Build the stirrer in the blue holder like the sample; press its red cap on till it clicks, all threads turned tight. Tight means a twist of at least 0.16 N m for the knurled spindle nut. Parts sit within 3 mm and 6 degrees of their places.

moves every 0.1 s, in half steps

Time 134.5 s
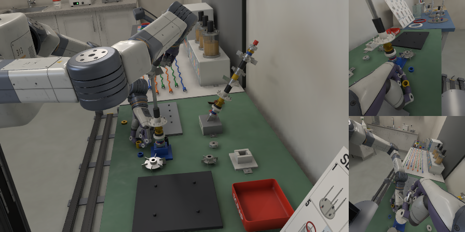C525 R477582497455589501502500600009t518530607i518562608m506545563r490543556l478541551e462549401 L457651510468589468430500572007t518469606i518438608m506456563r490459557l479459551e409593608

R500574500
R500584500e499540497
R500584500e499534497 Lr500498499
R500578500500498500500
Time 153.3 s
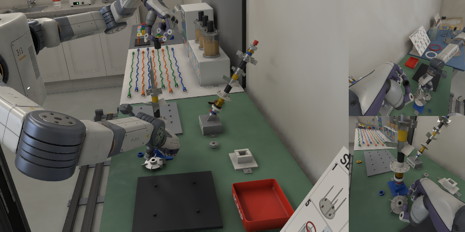C525 R476639476468589531569500572014t517527607i517568608m507544574r490540566l479540559e444566373 L483560504474589463419500559007t518469606i518438607m507455562r489457556l478458551e436555599

L486496479
hold
hold
hold
R494512504504498499500 L493502489
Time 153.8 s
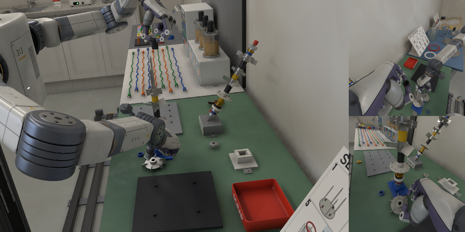C525 R476639476468589531569500572014t517527607i517568608m507544574r490540566l479540559e444566373 L482560502474589463419500559007t518469606i518438607m507455562r489457556l478458551e437555598

R487522508509496497500 L486504477
R482532511514494496500 L481506469
R484532512516496497500 L482508471t499496499
R489530509511496499500e495526503 L488510479
